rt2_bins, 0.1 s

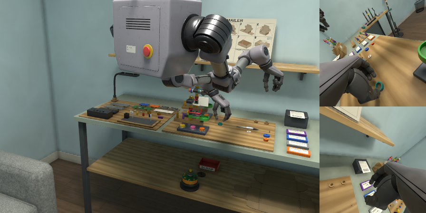R 702 -182 1035, 2 -2 -100, 86 -50 3, 30, tips 15 24 125, 22 69 125, 5 69 125, -11 40 66, -27 38 59. L 599 44 834, 0 0 -100, -18 98 0, 30, tips 15 -26 124, 23 -71 125, 5 -71 125, -11 -40 65, -27 -38 59. Base. Camera -745 -732 1377, 69 65 -30, 69 -72 2

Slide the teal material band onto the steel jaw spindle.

0 128 128 128 128 128 128 176 128 128 128 128 128 128 128 128 128 128 128 128 128 128 128 128 128 128 128 128 128 153 128 128 128 128 128 128 128 128 128 128 128 128 128 128 128 128 128 128
